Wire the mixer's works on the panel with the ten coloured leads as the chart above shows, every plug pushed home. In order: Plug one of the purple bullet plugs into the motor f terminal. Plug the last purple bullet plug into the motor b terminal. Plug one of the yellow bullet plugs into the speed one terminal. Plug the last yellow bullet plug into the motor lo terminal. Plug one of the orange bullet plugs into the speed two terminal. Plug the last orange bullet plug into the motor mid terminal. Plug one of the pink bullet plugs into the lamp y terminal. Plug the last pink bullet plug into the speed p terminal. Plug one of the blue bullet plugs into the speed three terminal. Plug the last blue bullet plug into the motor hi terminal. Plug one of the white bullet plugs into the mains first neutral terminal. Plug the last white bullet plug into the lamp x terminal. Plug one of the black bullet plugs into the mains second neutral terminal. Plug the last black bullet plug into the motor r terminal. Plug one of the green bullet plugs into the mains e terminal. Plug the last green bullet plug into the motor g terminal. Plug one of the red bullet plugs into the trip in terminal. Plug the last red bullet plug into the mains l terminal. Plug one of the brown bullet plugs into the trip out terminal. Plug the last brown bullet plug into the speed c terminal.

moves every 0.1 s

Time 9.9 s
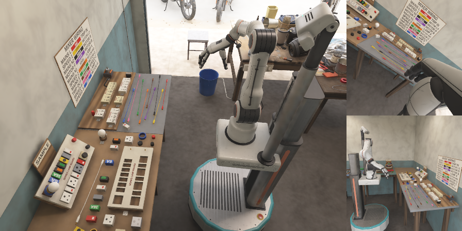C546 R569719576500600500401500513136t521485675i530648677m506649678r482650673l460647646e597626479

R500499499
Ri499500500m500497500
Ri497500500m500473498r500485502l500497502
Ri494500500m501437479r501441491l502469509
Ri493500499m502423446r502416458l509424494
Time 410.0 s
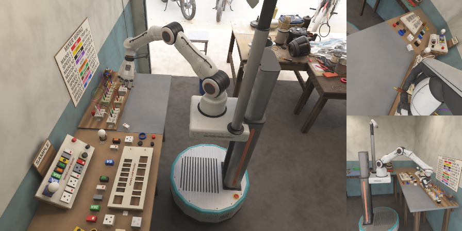C546 R424765583484598515490513401000t525554654i527579656m509564589r486561580l469559572e503646547

R497492492507515522500
R497494492509515521500
R497495493510514520500
R498496495510512518500
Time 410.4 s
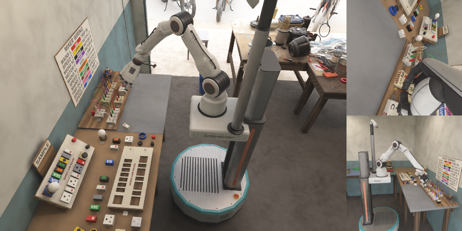C546 R421761581458584535461517410000t524555654i528579656m509564589r486561580l469559572e513631539

R498498496509510515500
R497499497508509512500
R496498498509508511500
R496499499509507510500
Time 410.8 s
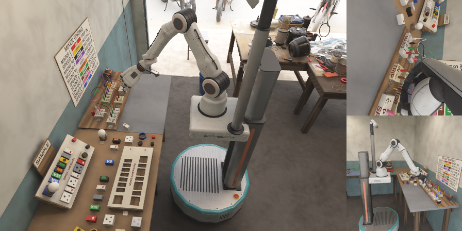C546 R419760581450570551445520419000t524555654i528579656m509564589r486561580l469559572e516626534

R496499500509507510500
R494499502509507509500
R484501512509507508500
R472504523508505507500
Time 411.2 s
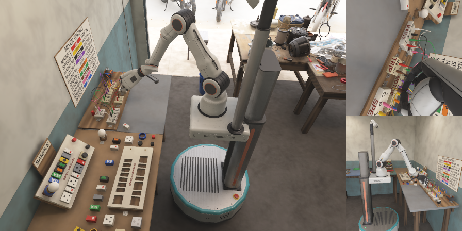C546 R415759584448555565434522428000t524555654i528579656m509564589r486561580l469559572e513627532

R469511528505503504500
R473517526
R483520516
R492517507
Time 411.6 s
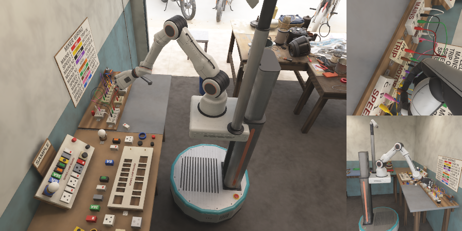C546 R404765594449551569431523431000t524555654i528579656m509564589r486561580l469559572e505638538

R498510501t503513494i501486492
hold
hold
hold
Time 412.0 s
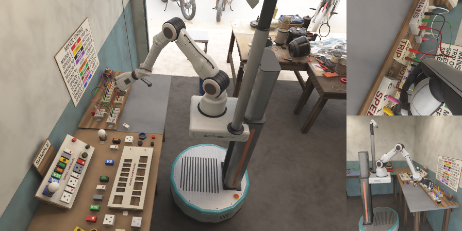C546 R403769595448551569431522431000t525554654i526579656m509564589r486561580l469559572e503640540

R496502500
R493504500
R493504500
R495502500t502514493i503487493
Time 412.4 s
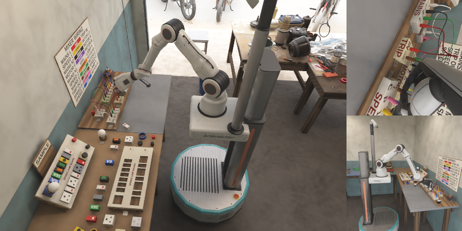C546 R400770595448551569431522431000t525554654i526579656m509564589r486561580l469559572e501642540

R497502501
R498502501
R501502500
R504502499
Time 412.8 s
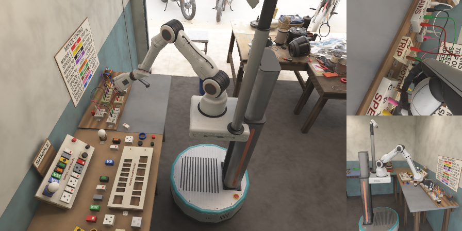C546 R399771595448551569431522431000t524555654i528579656m509564589r486561580l469559572e501643540

R505501499
R505501499
R505499499498500502500
R506498499496500504500
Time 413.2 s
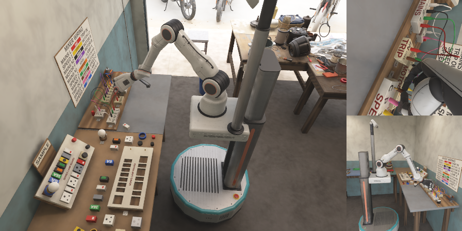C546 R400771595448551568431521431000t524555654i528579656m509564589r486561580l469559572e501642540

R507498499494500505500
R507499500492500506500
R507499500490500507500
R508499499490500508500
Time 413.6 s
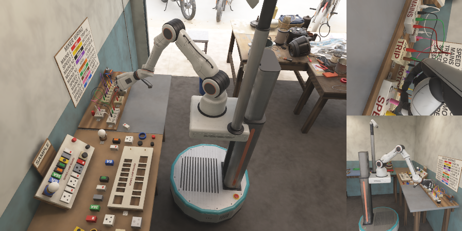C546 R402770595444553563429509430000t524555654i528579656m509564589r486561580l469559572e503643544

R508500499490500509500
R507500499490500509500
R504500499494500505500
R503500498498500502500
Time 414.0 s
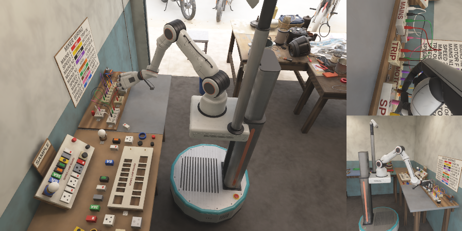C546 R404770595437555555430490430000t523555654i528579656m509564589r486561580l469559572e505646549

R502500498
hold
hold
hold
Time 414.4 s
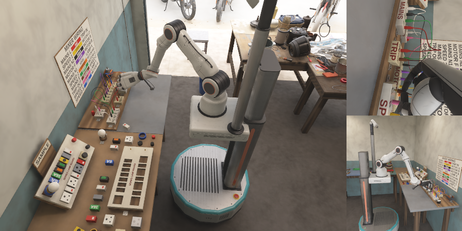C546 R404770595437554555430489430000t523555654i528579656m509564589r486561580l469559572e505646549

R501501498
hold
R501502498
hold
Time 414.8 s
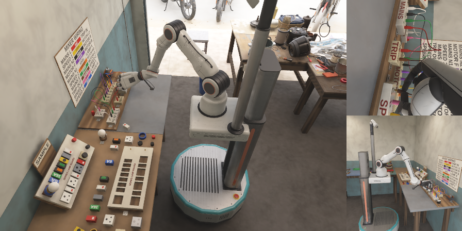C546 R404771595437554555430489430000t523555654i528579656m509564589r486561580l469559572e504647549

hold
R502502498
R502502497t505521488i503479487m500500501
R504503495t506528483i504474482
R504504494i505473482
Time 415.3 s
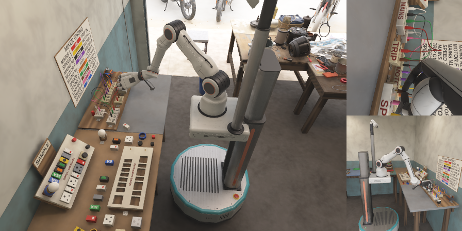C546 R404771594437554555430489430000t522555654i526579656m509564590r486561580l469559572e504647549

R503505496t507529482i506472481m500500499
R502507496
R503510496
R504512497
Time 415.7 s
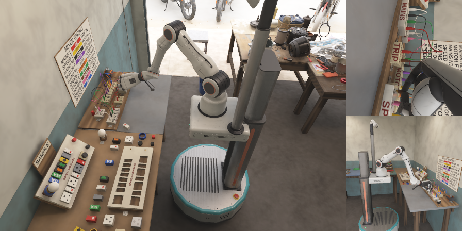C546 R405772594436554555430489430000t521555654i526579657m509564589r486561580l469559572e504648549

R505513497
R505513497
R505512497
R505512498
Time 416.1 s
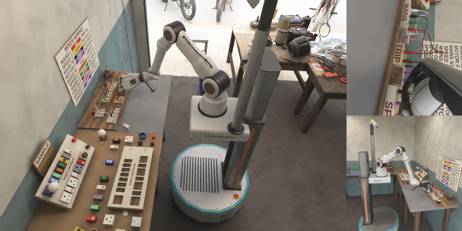C546 R405774594436553555430489430000t520556654i526579657m509564589r486561580l469559572e504649550

R504512498
R503511499
hold
hold
R502506499t505515493i503484491
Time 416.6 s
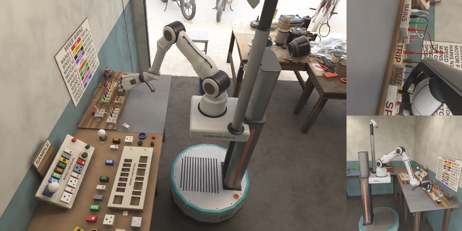C546 R405774594436553555430489430000t519556653i526579657m509564589r486561580l469559572e503649550

R501501500t500499500i500499500
R501500500i500501500
R502500500t500498500i500502500
R508496495t500498500i500502500
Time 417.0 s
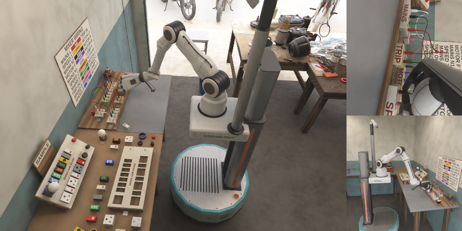C546 R406774593437555555430489430000t519554654i526581658m509564589r486561580l469559572e504648550

R516490488500499500500t500497500i500503500
R526480480500497500500t502493500i499507499m500499506r500499502l500498504
R531473475501493500500t503493501i499506499m500499508r500497509
R526476480503485499500t504495501m500499508r500499507l501497508
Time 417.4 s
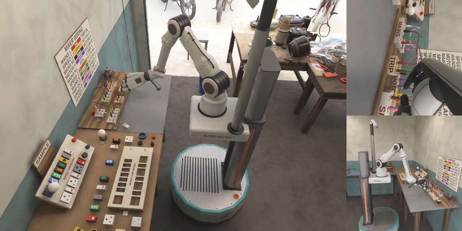C546 R417765584433554551435490424006t522548654i525588657m509562595r486558585l469557576e510639547

R519483488504476498500m500500509r500499504l501499505
R515488493503471499500t502499500i500499500m500500503r500500503l500500504
R514490494503470499500i500499500m500500503l500500502
R514490494503469499500m500500503r500500503l500500502
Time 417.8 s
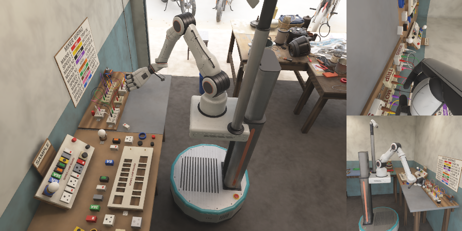C546 R422760579418552522473497404008t524546654i525588657m509562600r486558589l469556581e517638551

R513490493503470499500m500499505r500500503l501500502
R514490493503473499500m500500503r500500503l501500502
R514490492502476500500m500500502
R514490492501483500500r500499502l501499501
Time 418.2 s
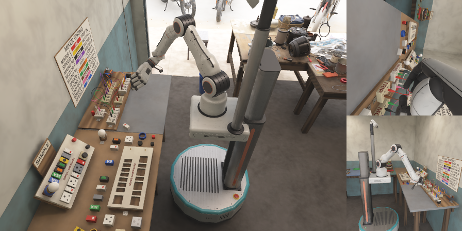C546 R428756575415552494507501400008t524546654i525588657m509562604r486558592l470556583e517642555

R513492492501489500500l500499501
R508494495
hold
hold
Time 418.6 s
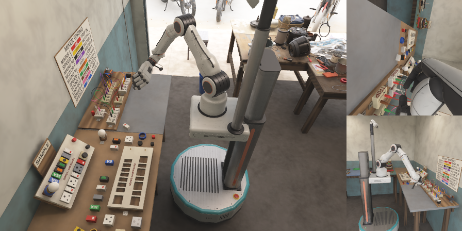C546 R431754573416553487517502401008t524546654i525588657m509561605r486557594l469555584e518641555

Rl501500500
hold
R501499498
hold
hold
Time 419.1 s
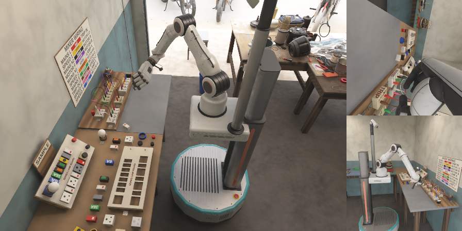C546 R431754572416553487517502401008t524546654i525588657m509561605r486557594l470555584e518641555

hold
hold
hold
hold
